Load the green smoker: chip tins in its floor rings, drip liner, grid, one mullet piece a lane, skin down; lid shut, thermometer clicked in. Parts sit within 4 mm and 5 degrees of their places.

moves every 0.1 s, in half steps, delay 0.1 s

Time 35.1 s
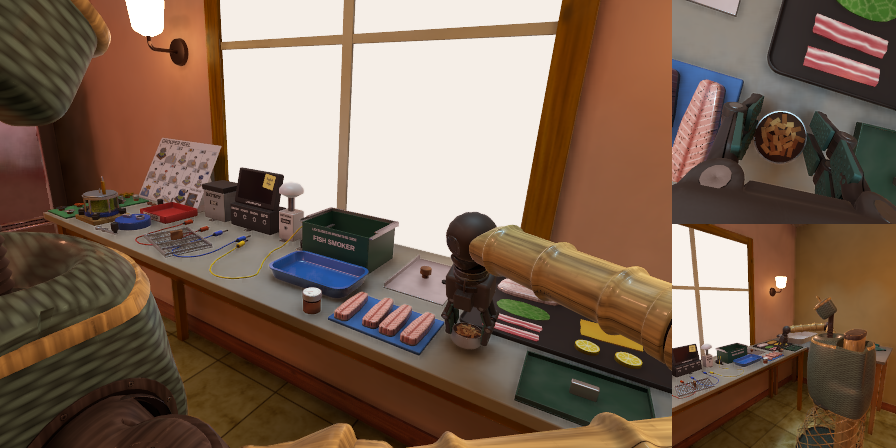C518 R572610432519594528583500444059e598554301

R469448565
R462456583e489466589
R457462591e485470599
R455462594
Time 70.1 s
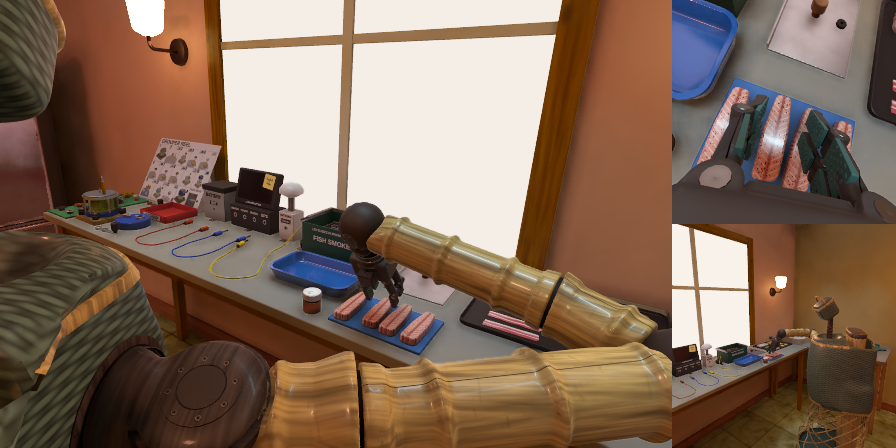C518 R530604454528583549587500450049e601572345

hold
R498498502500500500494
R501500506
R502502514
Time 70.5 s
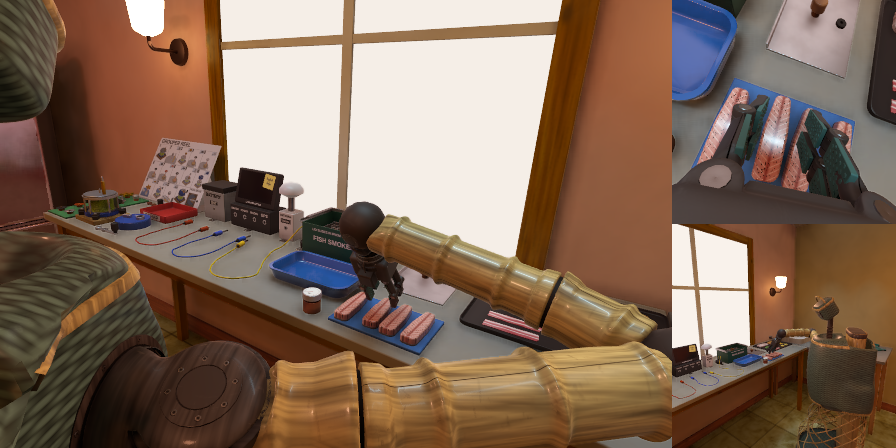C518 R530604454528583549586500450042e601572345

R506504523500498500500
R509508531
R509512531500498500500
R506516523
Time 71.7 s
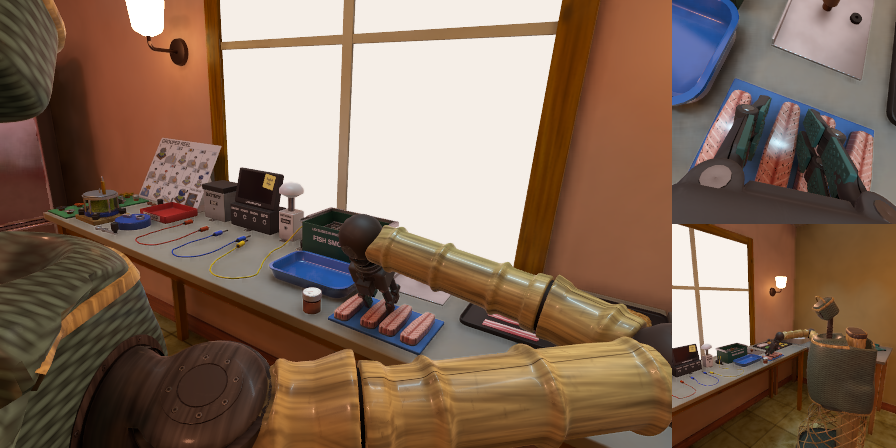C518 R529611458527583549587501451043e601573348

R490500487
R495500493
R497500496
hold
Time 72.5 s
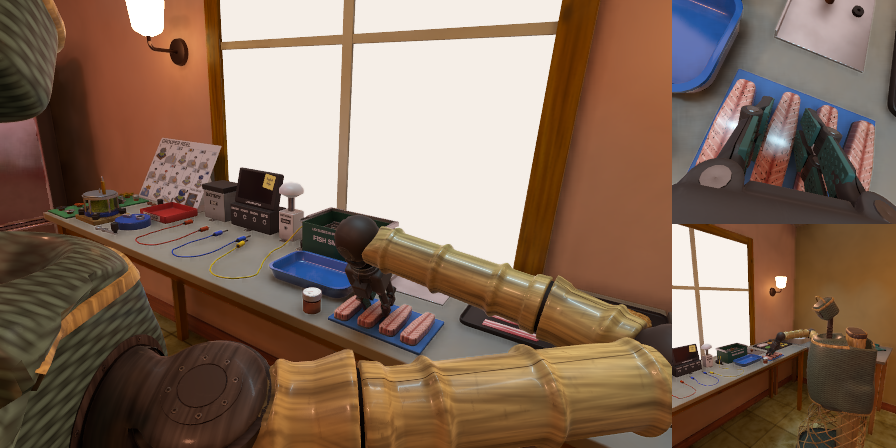C518 R528611455527583548587500451036e601573347

hold
hold
R498486500
R499470504
R499450520500500498500e497488523
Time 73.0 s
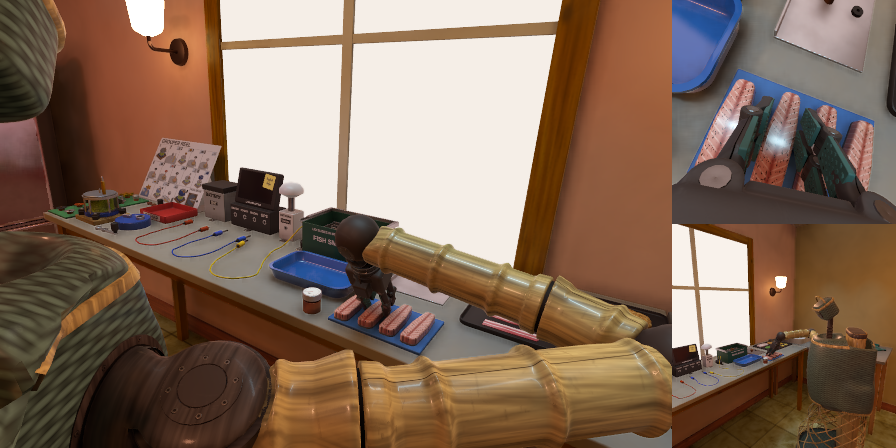C518 R528610455527583548587500451036e601573347

R500436538e492484544
R499430559500502498500e489474560
R499430575500502498500
R499432585497502496500
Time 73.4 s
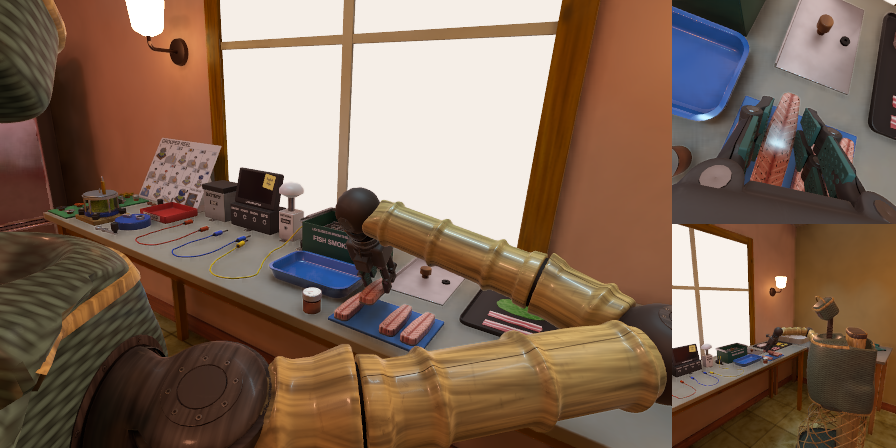C518 R528598463528583548587499451036e600569356

R499432587
R499434587499502496500
R501434587
R500446591499502496500e469472573
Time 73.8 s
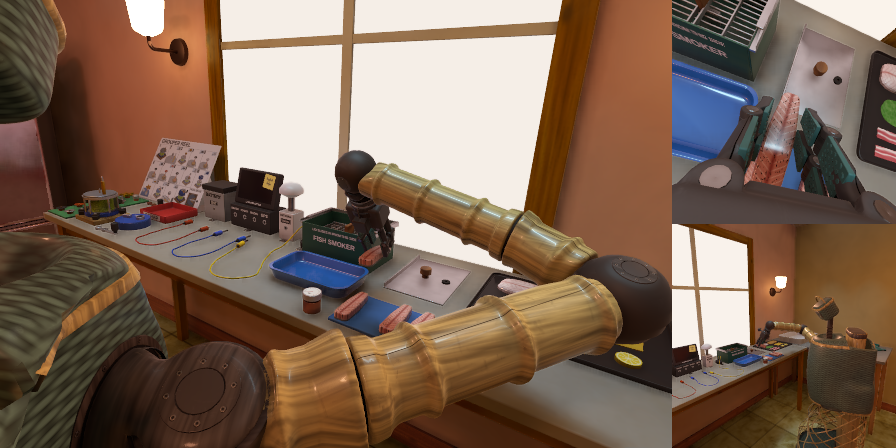C518 R529583482530583546586497450036e595560372

R500460595
R501482601500502498500
R502498605499502496500
R500512607
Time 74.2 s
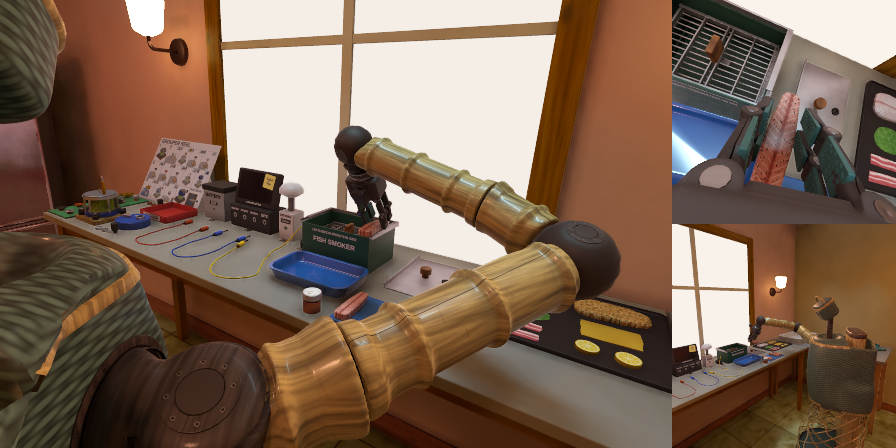C518 R529575503532584545586495448036e587554389

R500518607501502496500e458502573
R501516599
R500514591502502498500
R500510567
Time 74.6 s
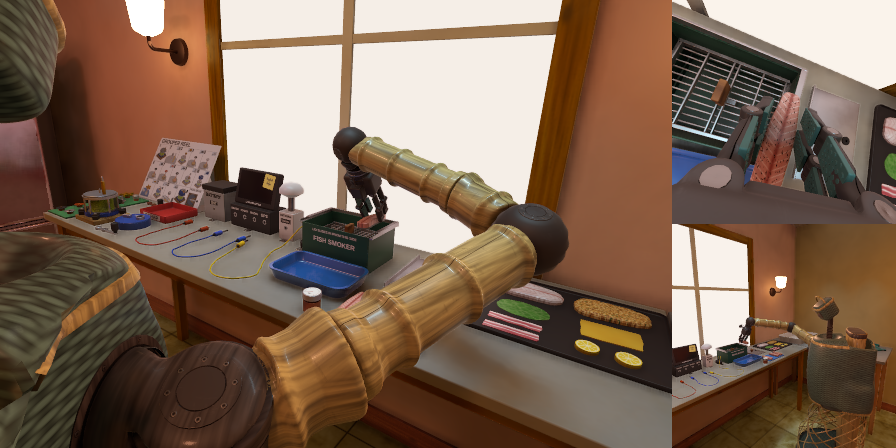C518 R529578526534584543585493447036e578552404

R498506541500500498500
R501504518
hold
R500500498
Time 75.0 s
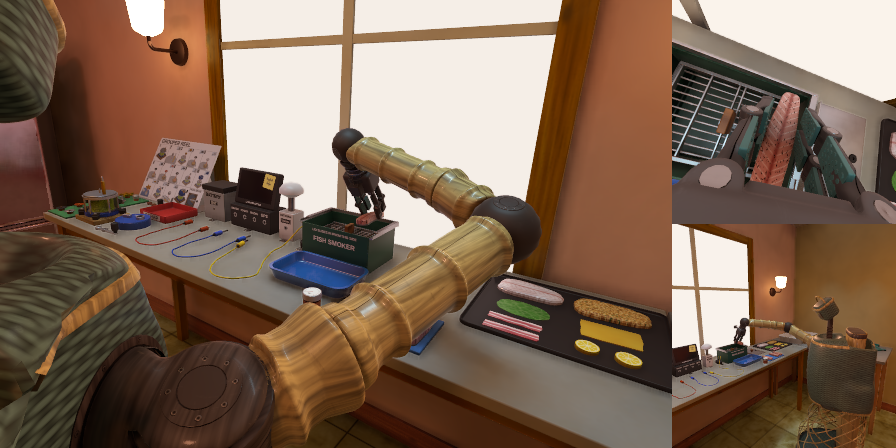C518 R529579536535584542584491447036e572552412

R500498498502500500500
hold
R500506500500500498500
R500516500499498496500
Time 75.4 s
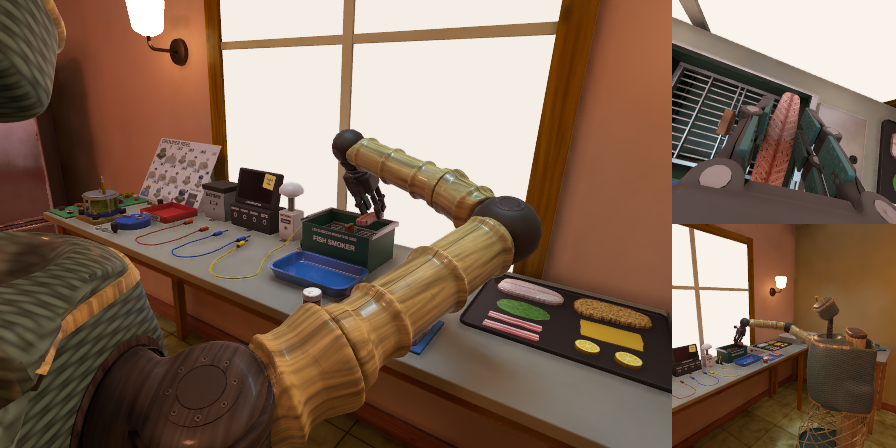C518 R530579536535583543584492447036e572552411

R498530500497498496500
R498542500497500496500
R498546500
R498544498500498498500
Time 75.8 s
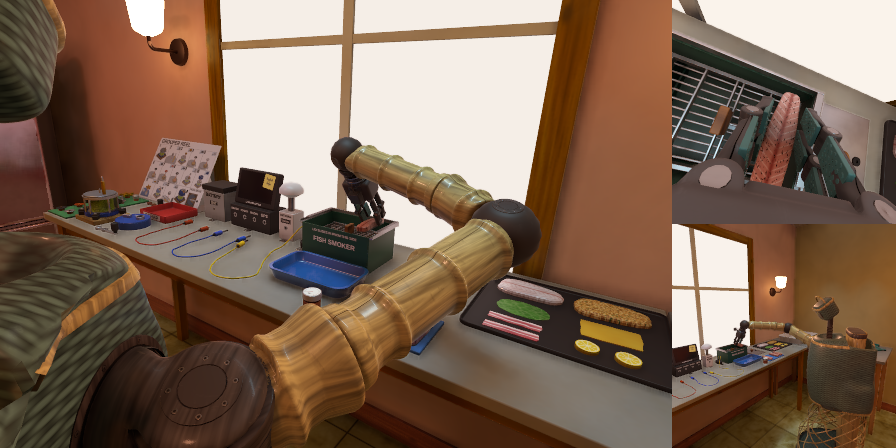C518 R530586536537583542584489447036e572554412

R498534498e504522501
R498524498
R498514500
R500506500
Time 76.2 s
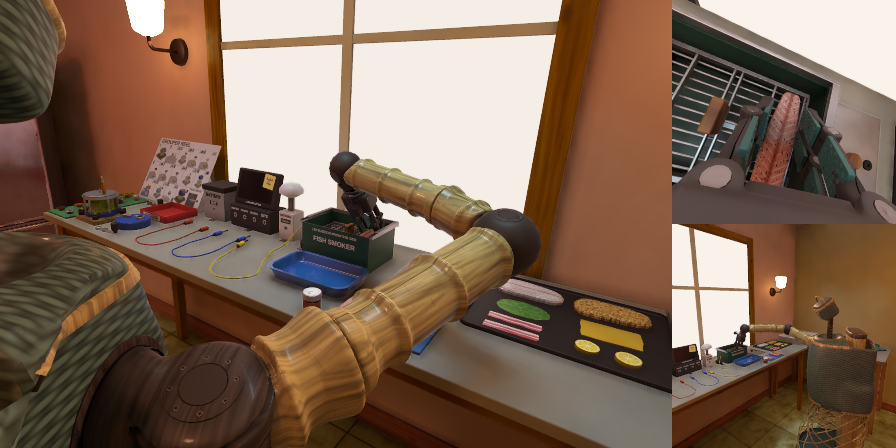C518 R529594536537583542585488448036e573558412

hold
hold
R498500500500500500505
hold
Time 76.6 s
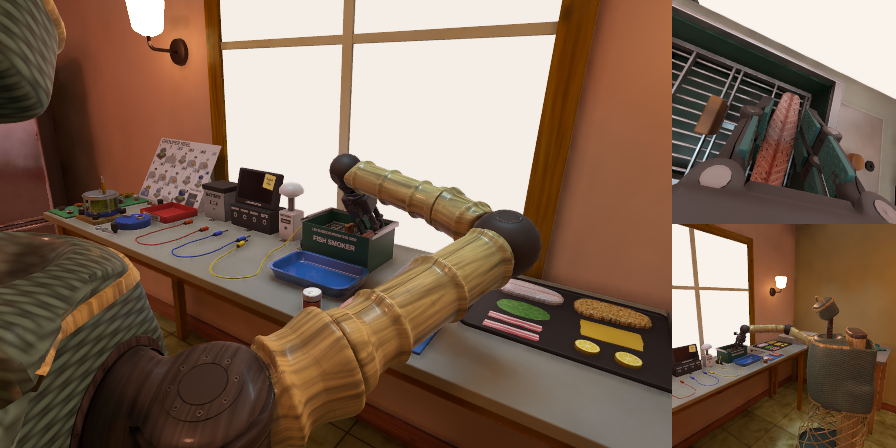C518 R530594536537583542585488448036e574558412

hold
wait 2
R498498500
R498490500
R498476500
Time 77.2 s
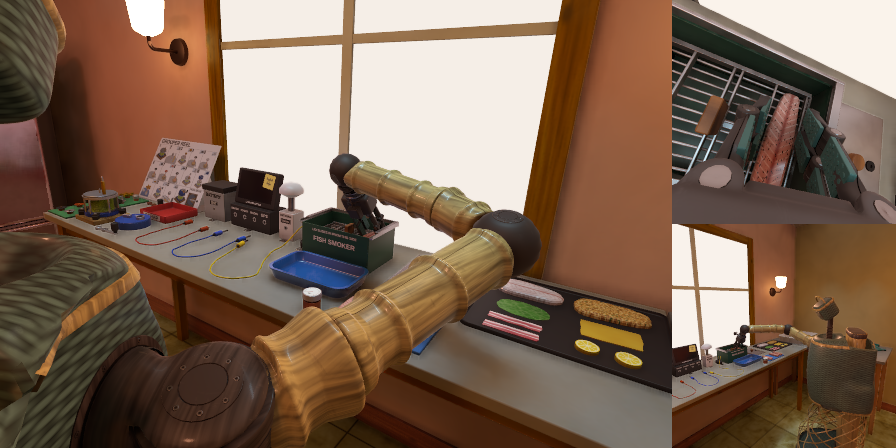C518 R529594536537583542585488448041e573558412

R499458494
R500442486
R503440467500500502507
R505454443
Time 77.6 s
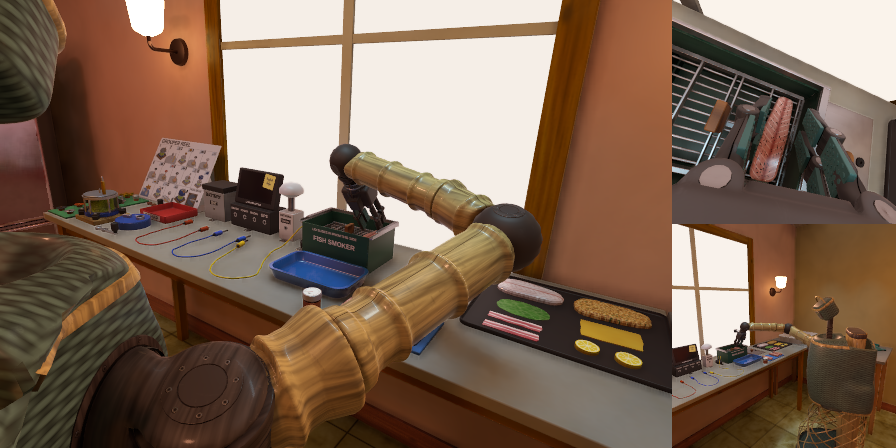C518 R529586535537582542585488448041e573554411

R508470420502502502500
R512488403503502504500e548510430
R512496393e551516422
R512502391501500504500e548516418
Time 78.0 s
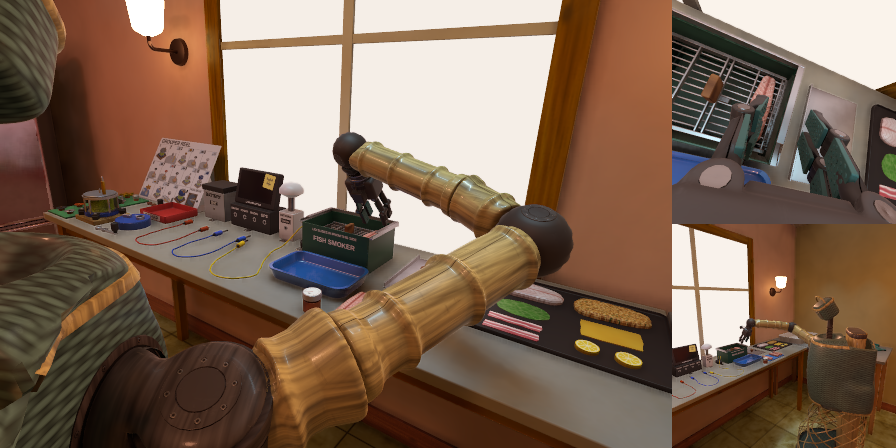C518 R531579519536582544585491447048e581553399

R510506391501500504500e546520416
R510510393501502504500e542524417
R511522395501502504500
R511536399
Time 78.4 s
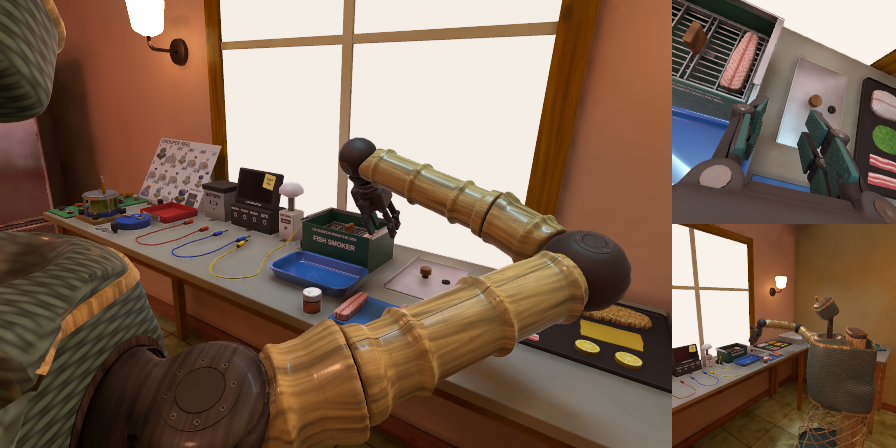C518 R534580496534582545585494447048e591558381

R512544403501500504500
R510550403
R510554403501502504500
R510554405501502504500
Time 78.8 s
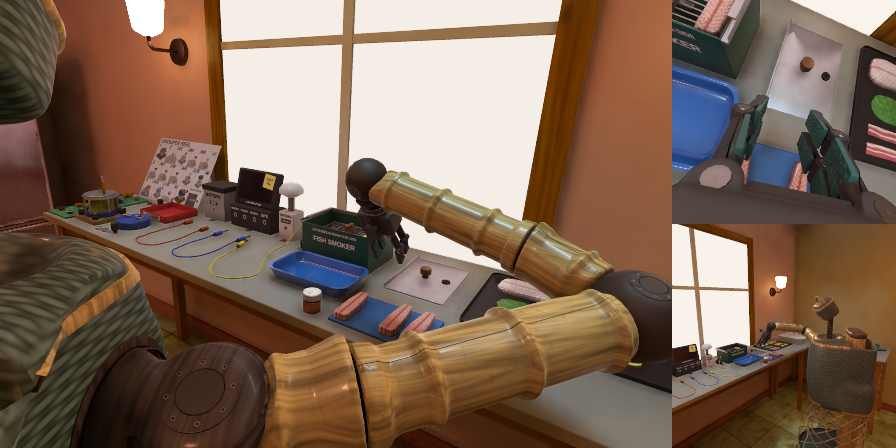C518 R536589474533582546585496447048e598564362

R508554408501500504500
R507548414501500504500
R506538430
R505526455
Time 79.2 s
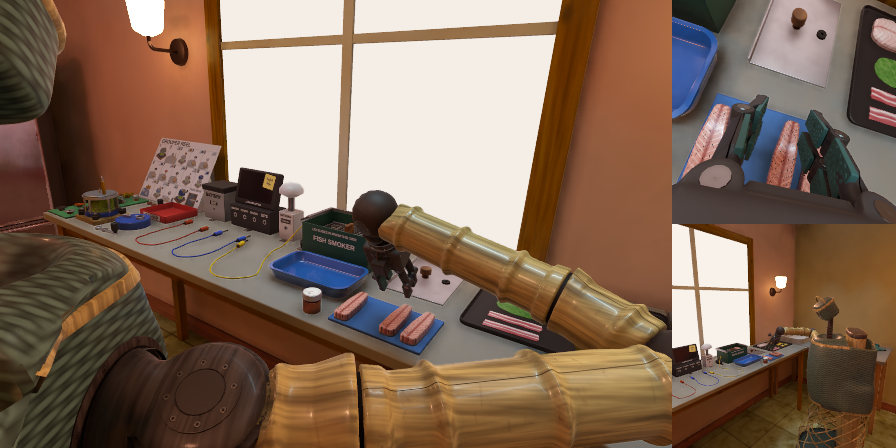C518 R538600454531582548584500447048e602573341

R502514475
hold
R498500498500500500500
hold
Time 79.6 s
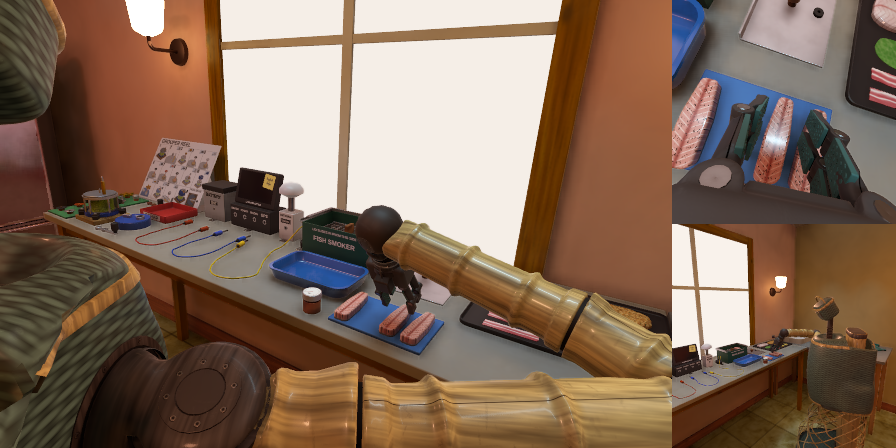C518 R539604448530583547584500446048e602576334

hold
R500502500500502500497
R500508502
R498516502
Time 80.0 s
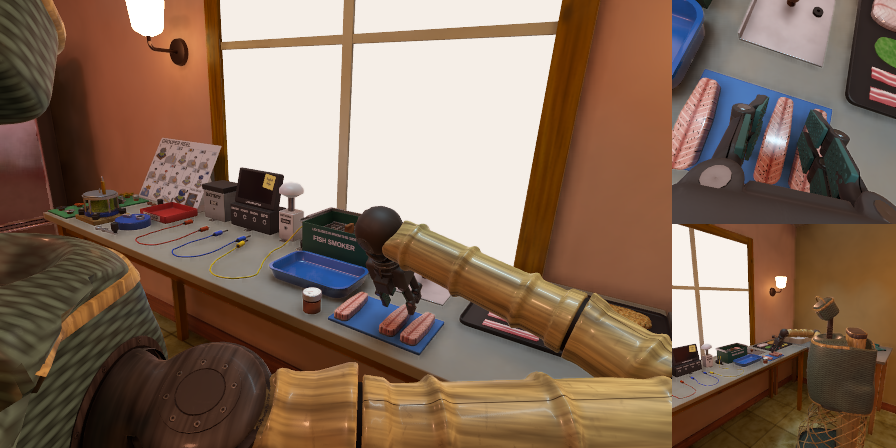C518 R539605448531583547584500446045e602576334

R498522500
R498524500
R498522498
R498516498
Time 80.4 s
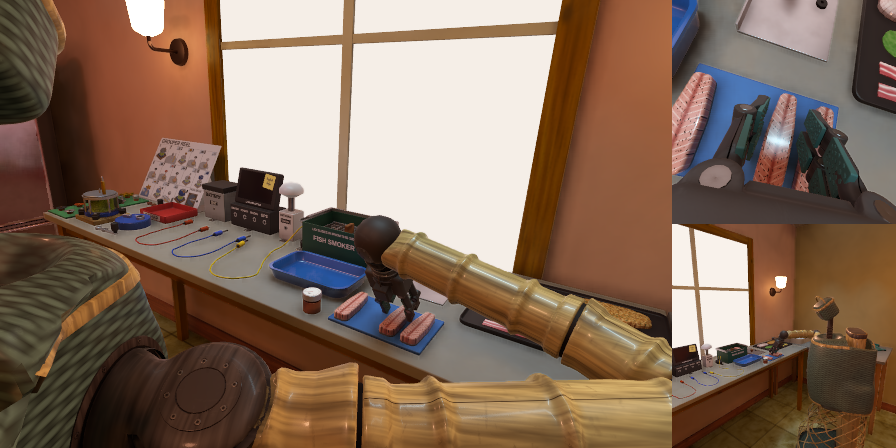C518 R539610448531583547584500446045e602577333

R500508500
hold
R498500500
R498500500500500502489
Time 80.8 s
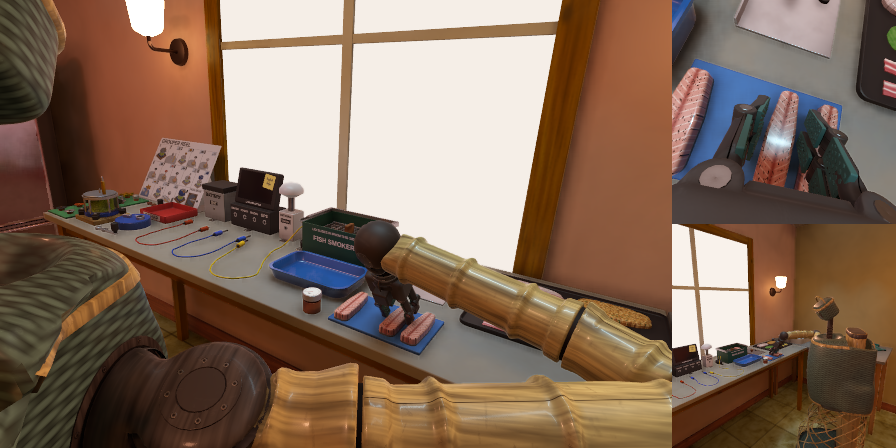C518 R539611448531583547584500446045e602577333

hold
R500498500500500500500
hold
hold
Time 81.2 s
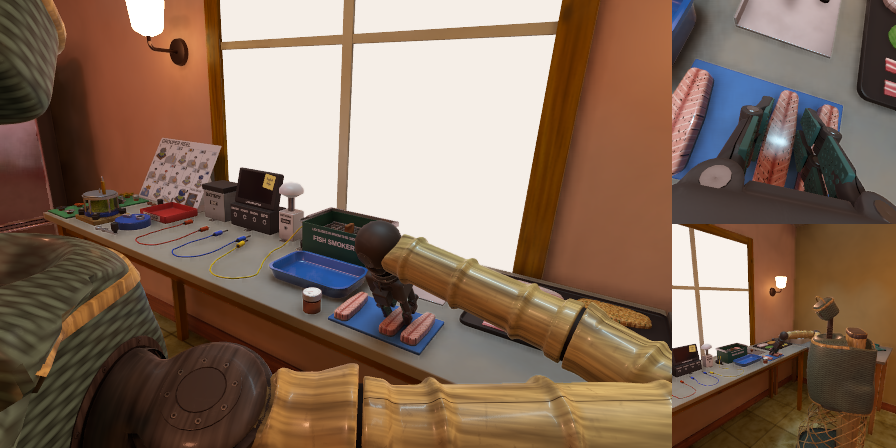C518 R539611448530583547584500446036e602577333

R498500498
hold
hold
hold
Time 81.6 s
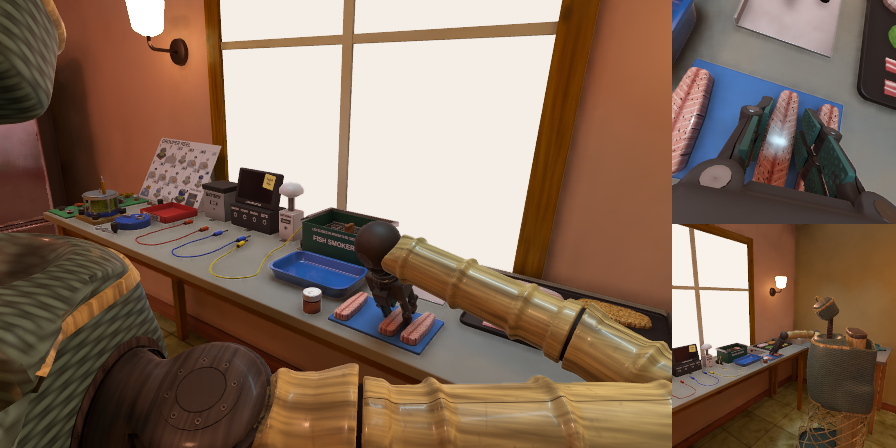C518 R539612448530583547584500446036e602577333

R498486502
R497472507
R491454520
R485444537
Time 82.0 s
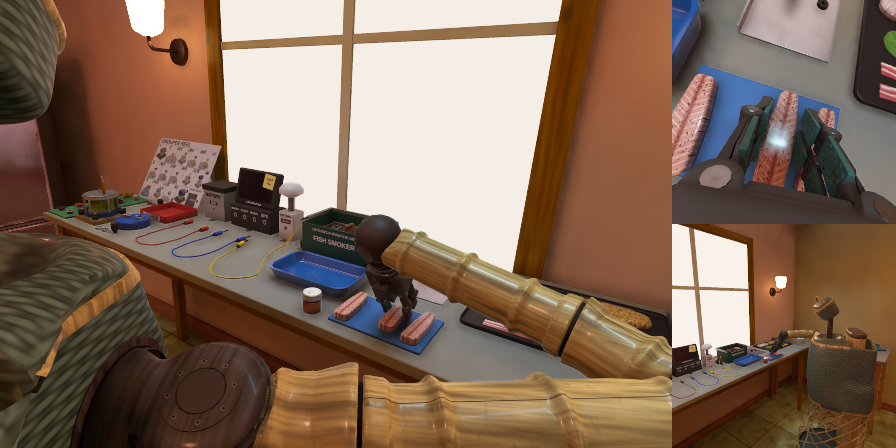C518 R539608449530583547584500446036e602576334

R476440558500500502500e494472578
R469444575e490464593
R466448586502500502500e483460600
R465448588e478460598
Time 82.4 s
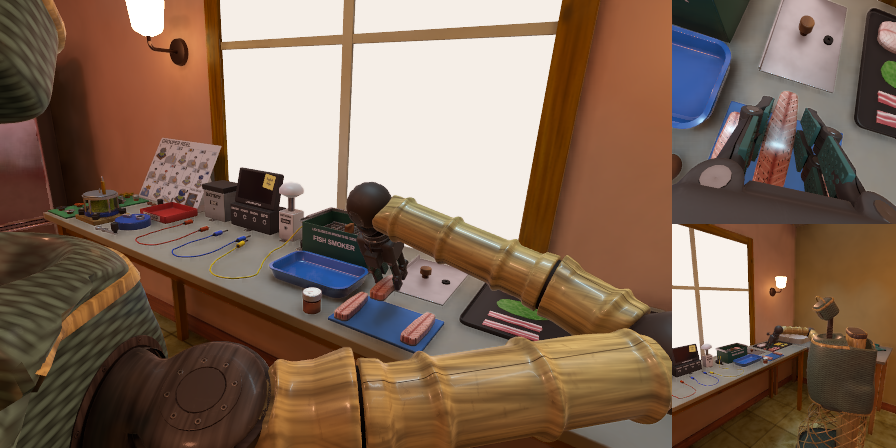C518 R533595463529583547584501446036e601570349

R465448588502502502500e474462597
R465450588
R465448590502500502500
R465448590
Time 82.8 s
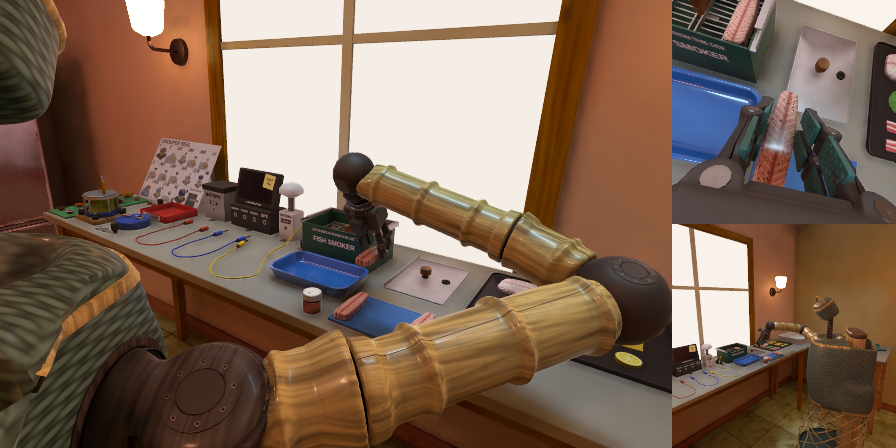C518 R526585482529583547583503445036e595561370

R465454588502500502500
R465460588e459472579
R463472592504500501500e457482579
R462488597e455486578
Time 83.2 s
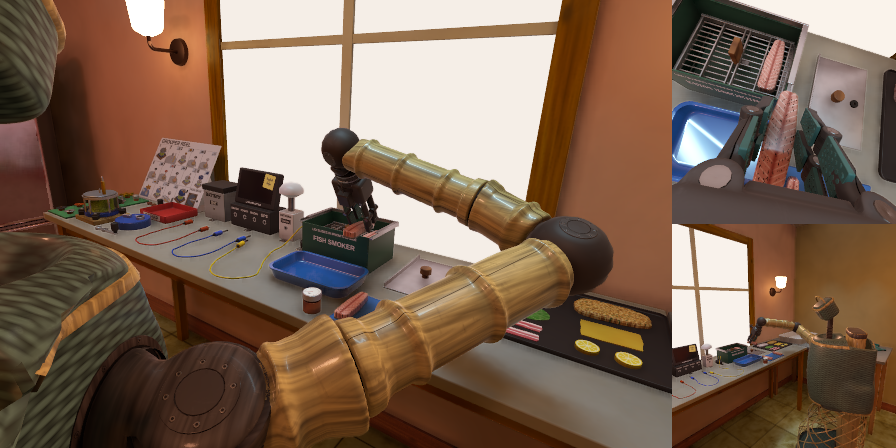C518 R519575502527583548583505445036e587553389

R462502597e453492576
R462506599504500501500
R463510601
R462512599502500502500
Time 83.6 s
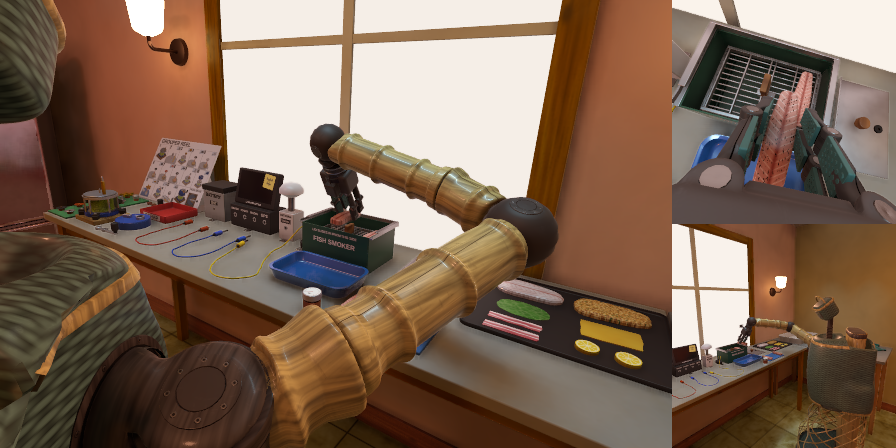C518 R511575524527583549583506444036e576551406

R462512599502500502500
R462510599504500501500e439504568
R465512592e441508564
R470510581504500501500e446508555
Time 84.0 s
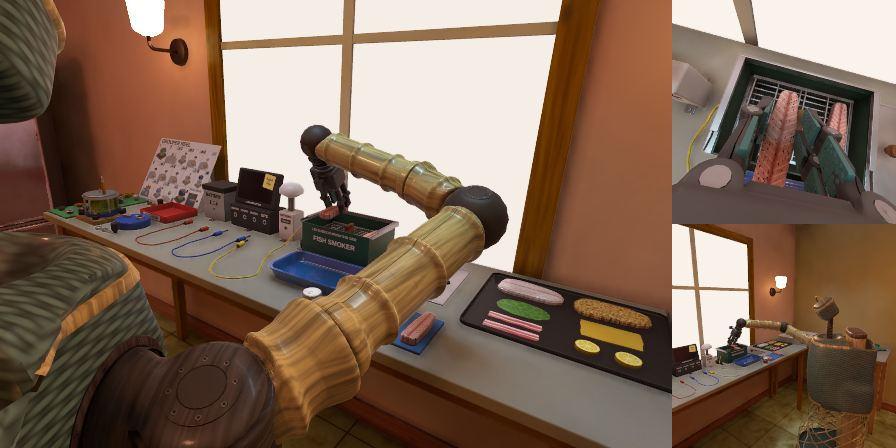C518 R502578545526583549583508444036e563550422

R478506558
R487504534
R494502517
hold
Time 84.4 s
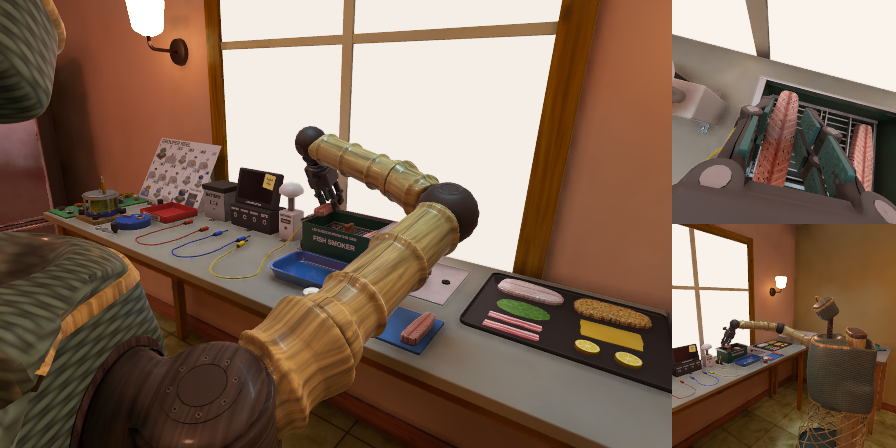C518 R498579557525583550582509444036e553551431

hold
hold
R502506498
R500516498
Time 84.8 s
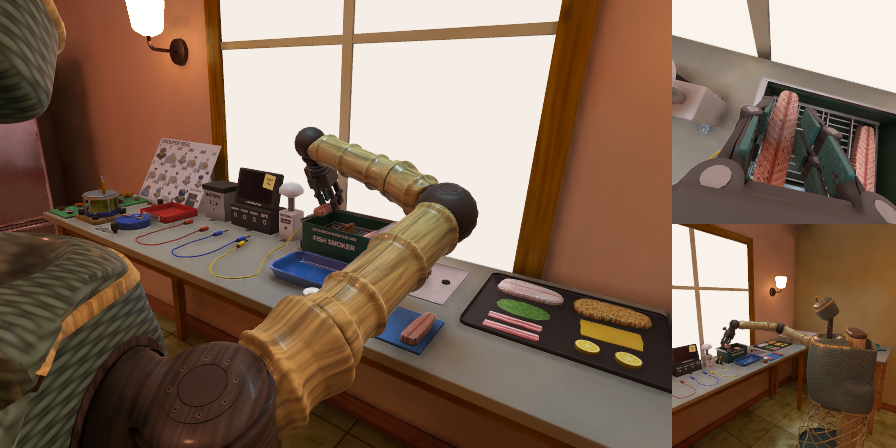C518 R498580557525582551583509444036e553551431

R500530500
R500540500
R500546500
R500544498
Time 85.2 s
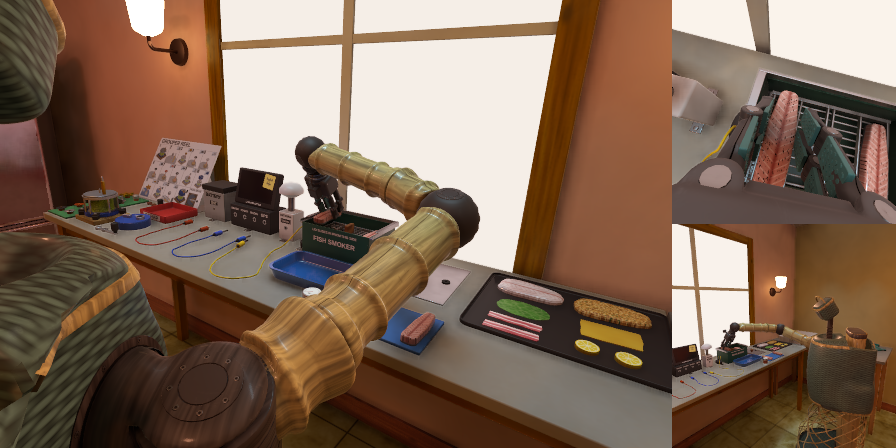C518 R498587557525582551583509444036e554554431

R500536498
R500524500
R500514500
hold
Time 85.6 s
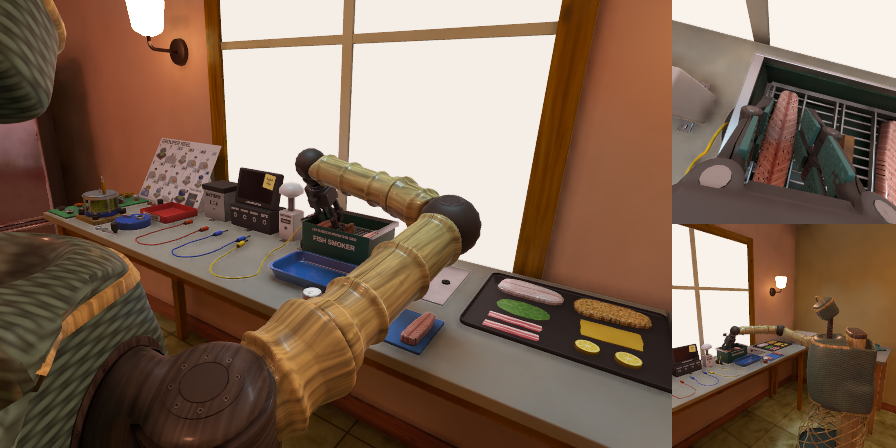C518 R499594557525582551582509444036e555557431

R500502498
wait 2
R498500500
R498500500500500500505
hold
